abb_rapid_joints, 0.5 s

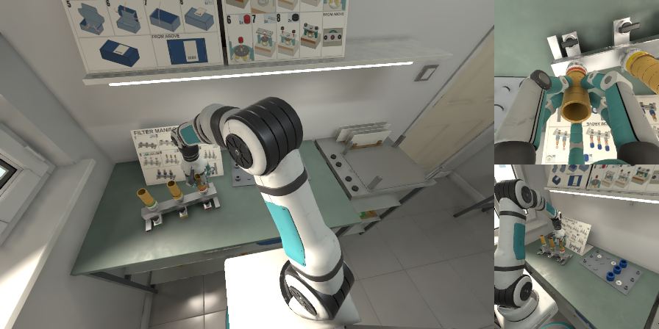R joints -33 28 98 0 54 0, 521 300 170, 0 0 -100, 84 55 -1, 31, tips 0 -23 147, 22 -7 146, 13 19 147, -14 19 146, -23 -8 147. Torso joints 713. Base. Camera 19 175 817, 65 -12 -75, -18 -98 0
MoveAbsJ [-33.0,28.3,98.4,0.0,53.5,-0.2], vmax, fine, tool0;
g_MoveTo 30.7;
Set_thumb [0.0,-23.2,146.8];
Set_index [21.7,-7.0,146.2];
Set_middle [13.2,18.6,147.1];
Set_ring [-14.4,19.3,146.4];
Set_little [-22.8,-7.7,146.6];
Set_torso [713.4];
Set_base [0.0,0.0,0.0];

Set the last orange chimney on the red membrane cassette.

MoveAbsJ [-32.9,28.5,98.3,0.0,53.3,-0.2], vmax, fine, tool0;
g_MoveTo 32.5;
Set_thumb [0.0,-24.1,146.9];
Set_index [22.5,-7.2,146.1];
Set_middle [13.3,19.5,147.0];
Set_ring [-15.3,20.5,146.4];
Set_little [-23.7,-7.7,146.6];
